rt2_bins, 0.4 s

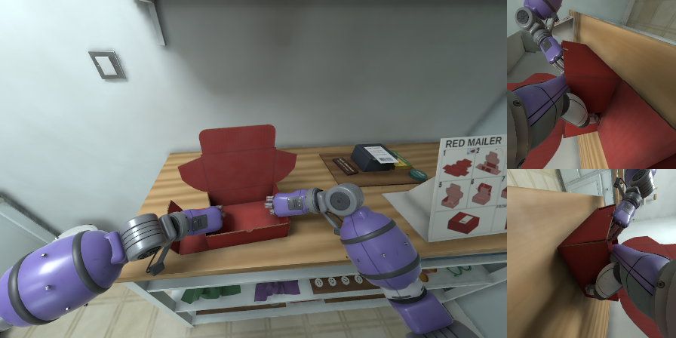R 504 -115 31, 66 8 -75, -11 99 2, 8, tips 13 38 122, 21 59 124, 4 63 124, -12 60 121. L 483 100 24, 72 3 -70, -6 100 -1, 0, tips 15 -39 124, 21 -53 125, 4 -53 125, -12 -51 121. Base. Head -4 40. Camera 160 -6 488, 76 -5 -64, -7 -100 0

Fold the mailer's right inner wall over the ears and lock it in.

0 127 128 131 126 128 125 254 128 134 126 128 124 126 128 126 127 128 126 128 128 128 128 128 128 128 255 128 128 128 128 128 128 128 128 128 128 128 128 128 128 128 128 128
